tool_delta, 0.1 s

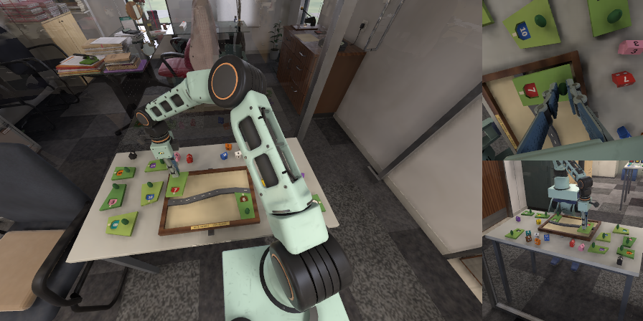R -291 599 434, 1 100 -9, -13 9 99, 18. Base. Camera 1412, 0 77 64, 100 0 0

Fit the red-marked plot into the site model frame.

R500503506500500500492 B500500500
